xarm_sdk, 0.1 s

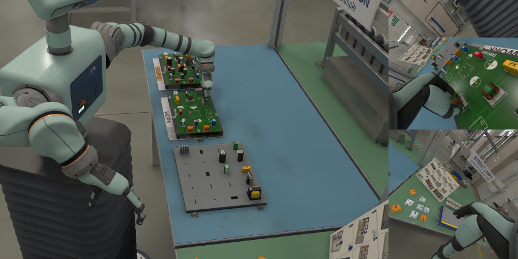R 366 -433 423, 0 0 -100, 100 0 0, 81, tips 13 -10 103, 18 89 104, 3 90 105. L 302 575 42, 1 -3 -100, -44 90 -4, 9, tips 13 -24 104, 13 -53 105, 6 -38 53. Base. Camera 635 -942 1040, -19 78 -60, 96 27 4
right.set_servo_cartesian([365.7, -433.1, 422.6, 180.0, 0.0, 90.0])
right.set_gripper_position(850)
right.move_thumb(12.6, -10.3, 103.3)
right.move_index(17.8, 89.0, 104.3)
right.move_middle(3.4, 89.6, 105.3)
left.set_servo_cartesian([302.0, 575.3, 42.0, -177.9, -0.2, -153.7])
left.set_gripper_position(93)
left.move_thumb(13.5, -23.9, 104.3)
left.move_index(13.3, -52.9, 104.5)
left.move_middle(5.8, -37.9, 52.9)
base.move(0.0, 0.0, 0.0)

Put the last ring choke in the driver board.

right.set_servo_cartesian([365.6, -433.4, 422.5, 180.0, -0.1, 90.0])
left.set_servo_cartesian([302.7, 574.5, 40.4, -177.8, -0.2, -153.7])
left.set_gripper_position(0)
left.move_thumb(13.7, -31.7, 102.5)
left.move_index(14.3, -45.0, 102.2)
base.move(0.0, -0.2, 0.0)
